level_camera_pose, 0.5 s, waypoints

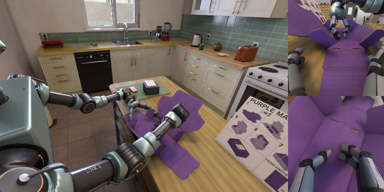R 76 601 588, -44 84 30, 45 -9 89, 18, tips 0 -20 146, 12 19 147, -12 12 144. L 5 600 732, 57 25 -78, -81 3 -58, 126, tips 0 87 138, 12 -86 139, -12 -86 139. Base. Camera 1473, 1 52 85, 100 -3 0
R519650397456584530545491589018t500500500i500500500m500500500 L501650433557525422419503442126t500500500i500500500m500500500 B500500500

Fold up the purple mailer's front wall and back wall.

R518652396454584529545494589024t500499499i500501500m500509506 L502650433557525422419503442126t500500499
